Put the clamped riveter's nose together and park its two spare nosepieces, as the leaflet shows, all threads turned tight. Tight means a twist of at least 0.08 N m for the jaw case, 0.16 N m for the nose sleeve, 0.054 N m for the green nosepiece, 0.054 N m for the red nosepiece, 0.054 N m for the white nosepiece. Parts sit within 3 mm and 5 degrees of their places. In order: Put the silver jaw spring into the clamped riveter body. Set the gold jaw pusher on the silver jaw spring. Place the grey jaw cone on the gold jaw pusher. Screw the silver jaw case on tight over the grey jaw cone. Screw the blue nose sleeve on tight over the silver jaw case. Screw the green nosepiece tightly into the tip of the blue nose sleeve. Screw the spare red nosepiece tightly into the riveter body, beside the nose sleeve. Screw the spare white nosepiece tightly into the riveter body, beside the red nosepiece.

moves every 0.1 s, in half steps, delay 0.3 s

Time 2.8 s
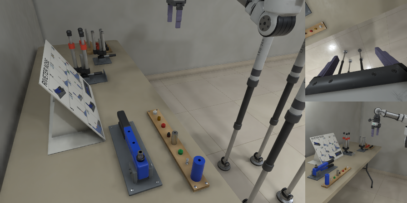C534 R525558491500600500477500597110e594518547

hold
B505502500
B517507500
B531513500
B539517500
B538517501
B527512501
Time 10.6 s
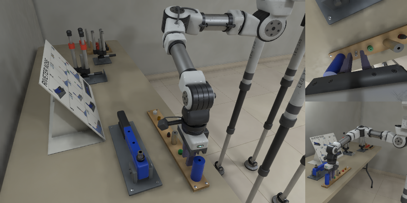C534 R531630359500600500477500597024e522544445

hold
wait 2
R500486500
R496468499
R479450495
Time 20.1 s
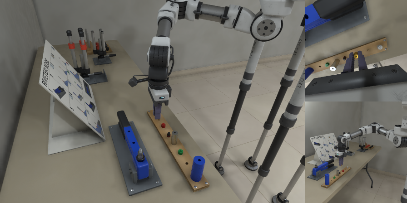C534 R506617397500600500477500597013e526537482

R478458406
R478460404
R479464402
R476468403
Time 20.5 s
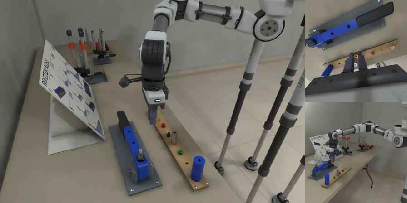C534 R502608377500600500477500597013e522534464

R478478404
R479490410
R485508437
R491520466
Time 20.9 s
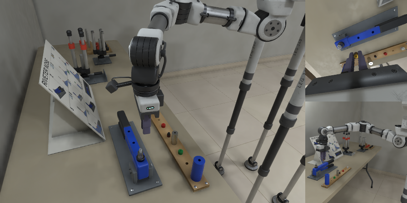C534 R497601357500600500477500597013e523534443

R496518489
hold
hold
hold
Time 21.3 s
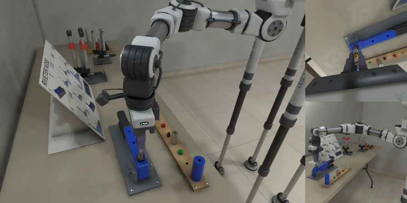C534 R495604347500600500477500597013e525537433

hold
R500500500
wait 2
R500506500
R500510500
R500512500
R500512500
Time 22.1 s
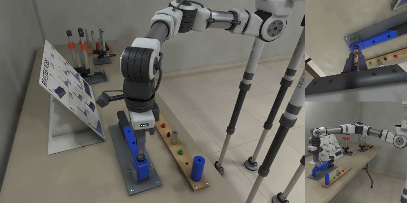C534 R495604348500600500477500597013e525538433

R500512500
R500512500
R500508500
R500504500
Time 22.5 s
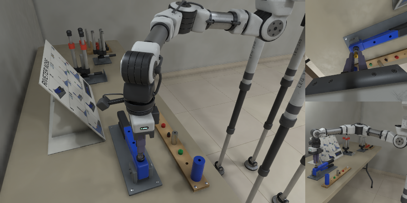C534 R495607348500600500477500597013e525539433

hold
hold
R500500500500500500513
hold
hold
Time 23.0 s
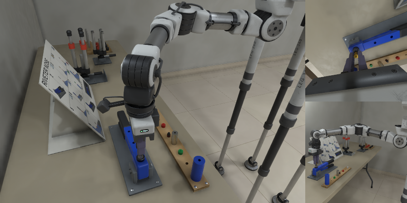C534 R495608348500600500477500597013e525539433

hold
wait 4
R500484500500514500500
R500466500500530500500
R500448500500544500500
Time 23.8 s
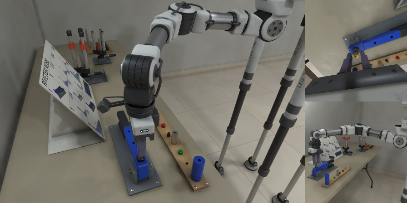C534 R495608348500600500477500597026e525539433

R503442505500552500504
R513456522500556500500
R524482544498558500500
R538506569498558498500
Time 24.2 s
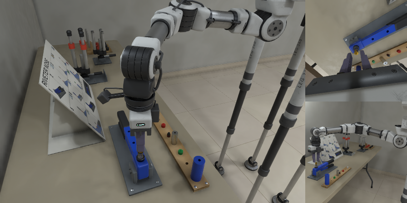C534 R495598348500600500505500600026e525534433

R548520584500558498500e492478592
R551530591500556498500e498476595
R551538593500556500500e502480591
R549544590500558498500
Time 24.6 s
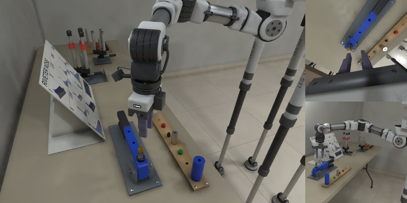C534 R501597358500600499541501591030e523529449

R550550586500558498500
R544558580500558498500
R538564569500556498500
R524556544500548498500
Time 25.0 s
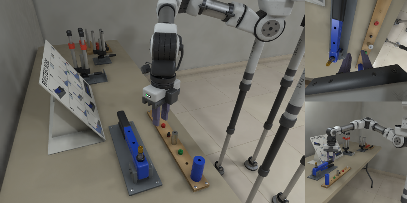C534 R512605377500600499574501567030e524526467

R511542520500538500500
R503522507502522500500
R502508502
hold
